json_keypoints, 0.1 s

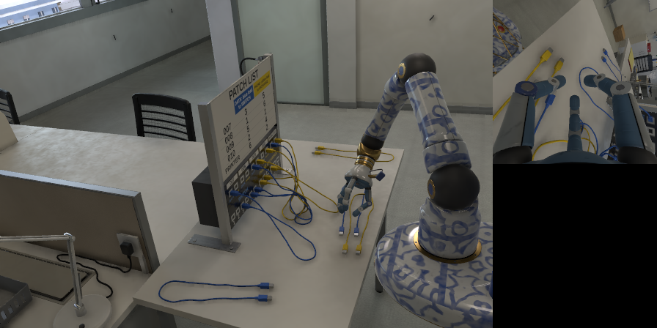R 349 -154 106, 15 80 -59, 90 14 41, 34, tips 0 -25 146, 22 12 146, -22 12 146. Base. Camera 69 1019 938, 41 -78 -47, -91 -41 -12
{"arm": {"points": [330.8, -250.0, 175.9, 324.5, -158.1, 94.4, 372.9, -150.7, 116.7], "thumb": [0.0, -24.8, 146.5], "index": [21.6, 12.2, 146.4], "middle": [-22.0, 12.2, 146.4]}, "base": [0.0, 0.0, 0.000]}

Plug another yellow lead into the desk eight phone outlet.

{"arm": {"points": [333.2, -230.9, 144.9, 307.9, -145.2, 60.5, 353.9, -127.6, 81.5], "index": [21.0, 12.6, 146.6], "middle": [-22.0, 12.3, 146.5]}}
